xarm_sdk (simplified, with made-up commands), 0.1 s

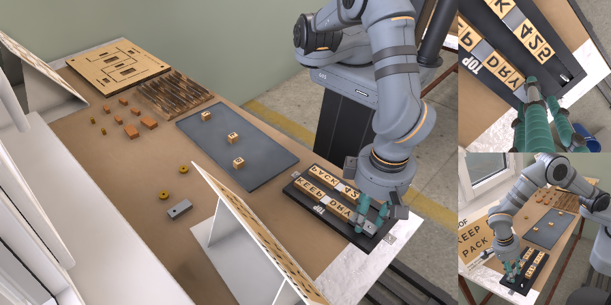R 437 315 843, -8 1 -100, -100 -1 8, 38. Base. Camera 948 441 1474, -48 -55 -69, -74 68 -3
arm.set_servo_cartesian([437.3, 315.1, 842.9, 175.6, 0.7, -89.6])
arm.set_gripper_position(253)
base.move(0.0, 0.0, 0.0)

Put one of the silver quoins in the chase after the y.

arm.set_servo_cartesian([440.0, 314.2, 837.6, 176.0, 0.5, -89.9])
arm.set_gripper_position(213)
base.move(0.0, 0.1, 0.0)
